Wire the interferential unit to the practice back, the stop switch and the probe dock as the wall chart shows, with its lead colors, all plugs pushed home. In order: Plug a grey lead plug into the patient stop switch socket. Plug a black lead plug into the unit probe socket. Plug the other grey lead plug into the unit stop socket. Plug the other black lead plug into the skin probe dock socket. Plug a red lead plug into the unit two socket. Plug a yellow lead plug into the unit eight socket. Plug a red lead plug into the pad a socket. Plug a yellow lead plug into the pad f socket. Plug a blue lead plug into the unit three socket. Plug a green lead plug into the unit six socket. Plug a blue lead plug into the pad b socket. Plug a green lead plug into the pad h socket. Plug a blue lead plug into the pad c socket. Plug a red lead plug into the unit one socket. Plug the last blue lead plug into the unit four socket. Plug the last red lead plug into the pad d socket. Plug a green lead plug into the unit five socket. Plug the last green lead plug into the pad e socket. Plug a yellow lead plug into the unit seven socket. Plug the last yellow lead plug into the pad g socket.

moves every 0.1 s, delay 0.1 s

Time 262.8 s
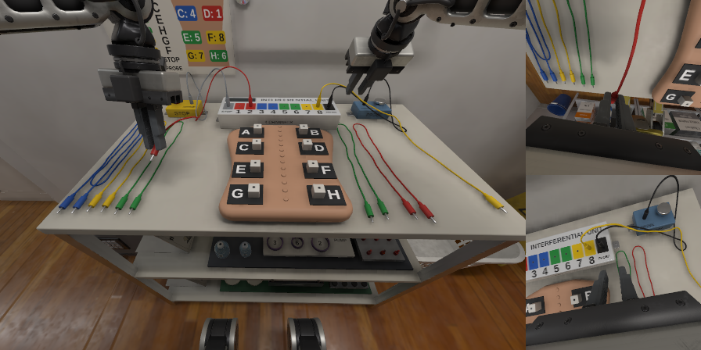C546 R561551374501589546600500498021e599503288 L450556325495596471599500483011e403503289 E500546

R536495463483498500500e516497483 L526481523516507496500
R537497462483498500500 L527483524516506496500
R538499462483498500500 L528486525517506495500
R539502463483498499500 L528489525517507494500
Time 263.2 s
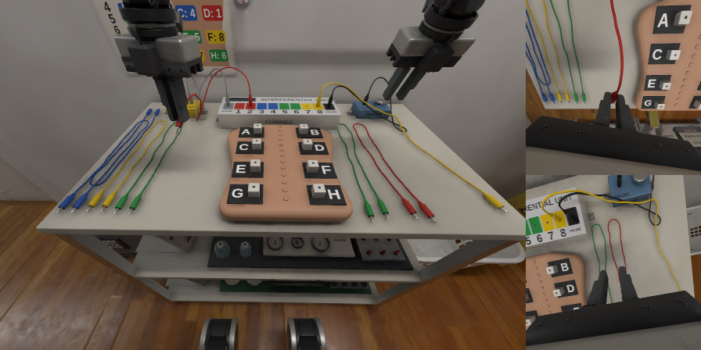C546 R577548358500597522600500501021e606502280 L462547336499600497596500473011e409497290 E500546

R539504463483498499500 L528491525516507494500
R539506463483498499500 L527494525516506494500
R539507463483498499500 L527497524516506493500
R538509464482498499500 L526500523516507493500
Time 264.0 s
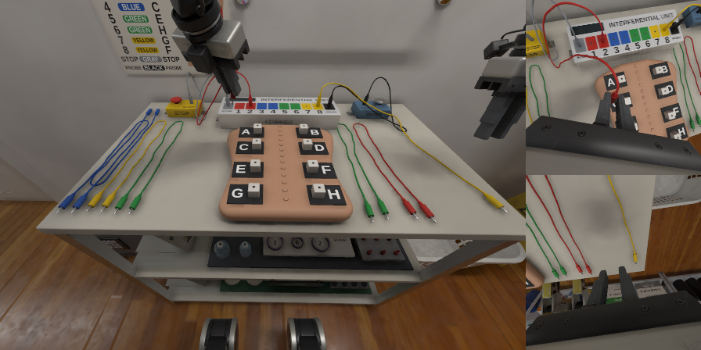C546 R610554326502596472600500509021e617508270 L486543357522588542589500453011e414499294 E500546

R525521477482498497500e497504507 L516513515515506491500e492512501
R521523481483497497500e494502511 L514516513515506491500e491514501
R516524486484497498500e491504516 L511518511513506491500e490518501
R511524490486498498500e491507517 L508521507510505492500e492519502
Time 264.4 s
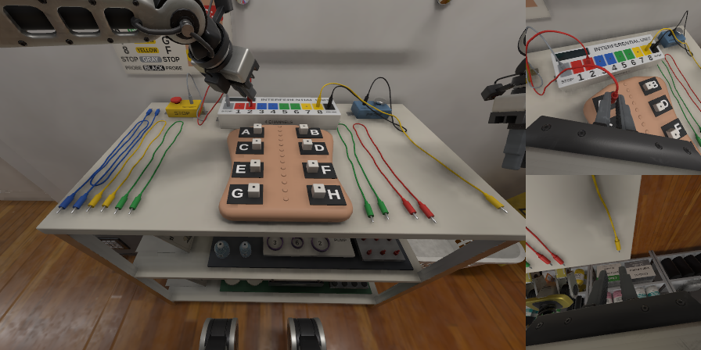C546 R621564315507585447599500512021e616510272 L493549364538572558584500445011e411505295 E500546

R506523494492499498500 L505522504505503496500
R503518497 L503518503
R501509499500500500500 L502510501
R500502501500500500500 L500503500
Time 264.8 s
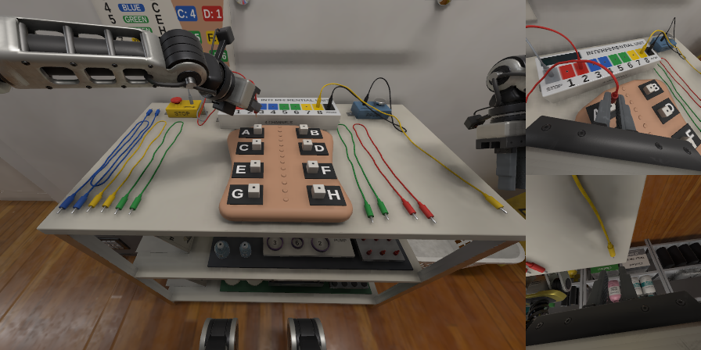C546 R625574312509576436599500514021e614514277 L496558366546564562581500441011e409512296 E500546

hold
hold
hold
R501507500500501500500 L501504499501500500500
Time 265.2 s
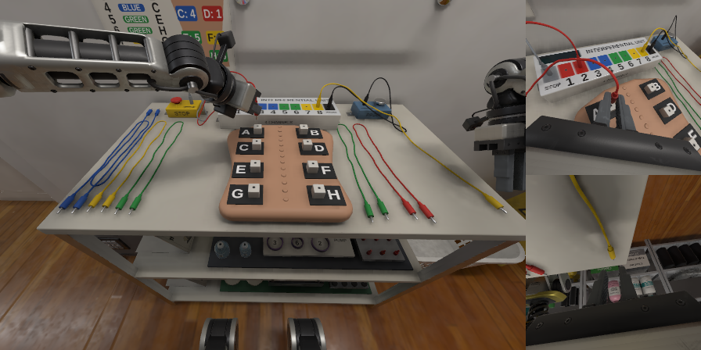C546 R625574312509576436599500514021e613514278 L496558366545564562581500441011e409513296 E500546

R502514500 L502508499501499500500
R502518500500501500500 L501509499
R502518500501502500500e502512501 L500507499
R501515500e502511500 L500506500
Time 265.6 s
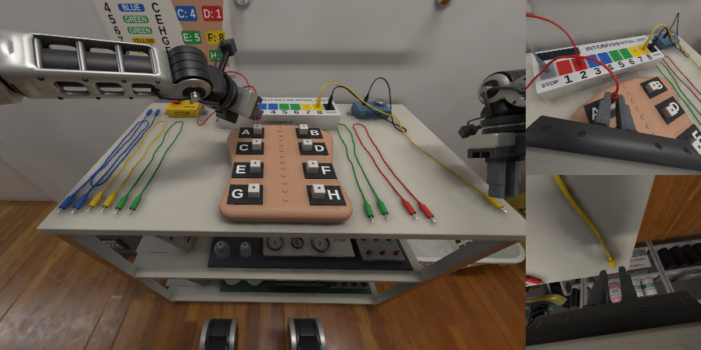C546 R625580312508576436599500513021e613517279 L496561366545564563581500442011e409514297 E500546

R500511500 L500506500
R500505500 L500506500
R500501500 L500506500
hold
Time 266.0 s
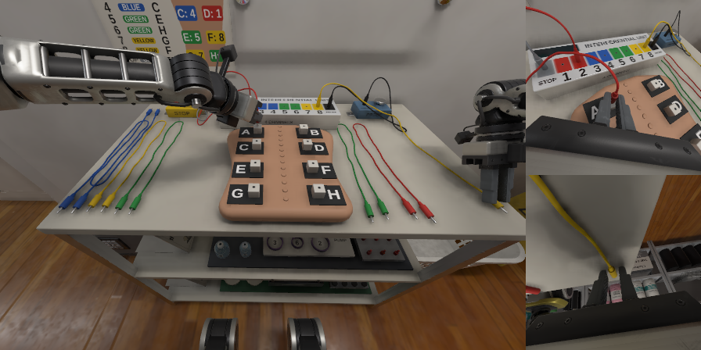C546 R626584312508577436599500512021e614520279 L497564366545563563581500442011e409516297 E500546

hold
hold
R500500500500500500480 L499507500
L499512499
L498513499
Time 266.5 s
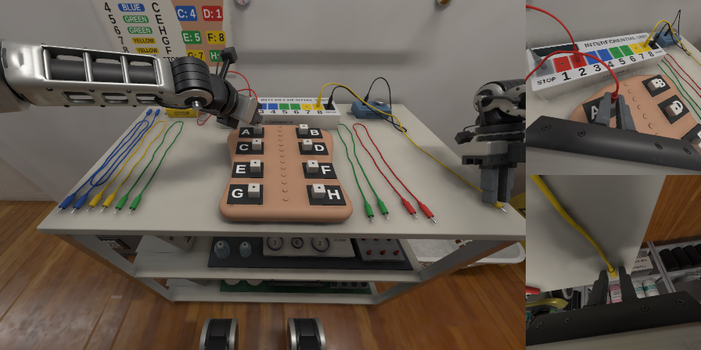C546 R626584312508577436599500512011e614520279 L497565366545563563581500442011e409517297 E500546

L498514499
L498513499
hold
L499506499e504494501
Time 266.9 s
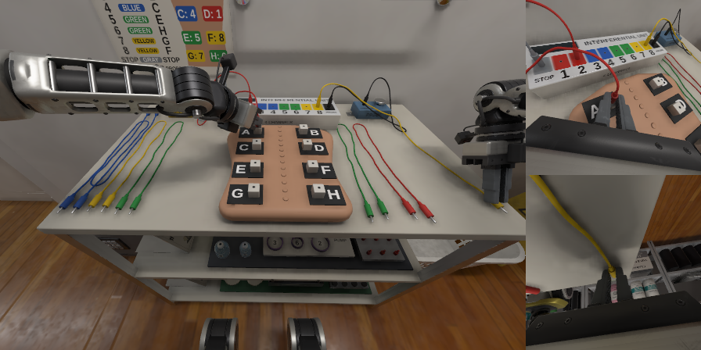C546 R626584312508577436599500512011e614520279 L497566366546562564581500441011e409519298 E500546

L499502500e504493501
L499500500
L499498500
hold
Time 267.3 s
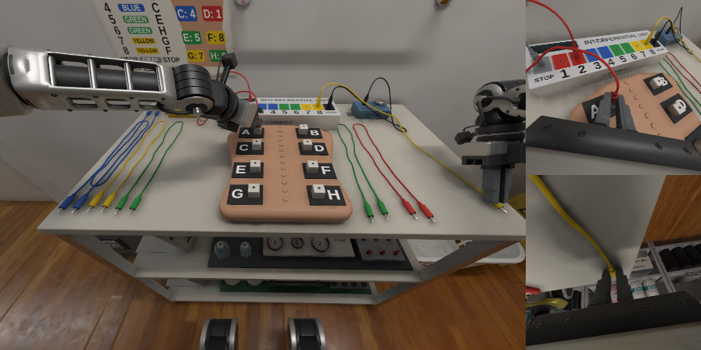C546 R626584312508577436599500512011e614520279 L497567366545563563581500442011e409517297 E500546

hold
L500500500500500500500
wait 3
L500500500500500500514
L500500500500500500510
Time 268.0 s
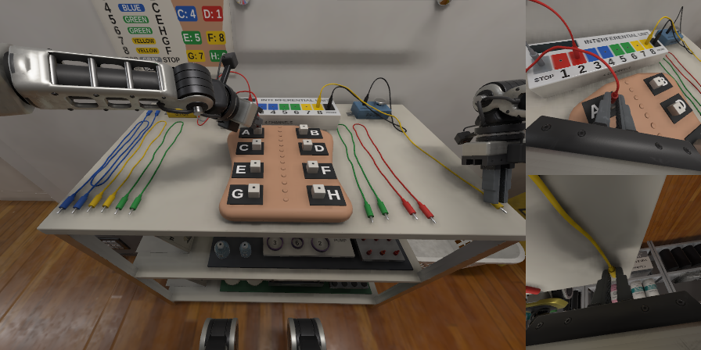C546 R626584312508577436599500512011e614520279 L497567366545563563581500442011e410517298 E500546

hold
hold
R499496500 L498496498
R498484501 L493485493
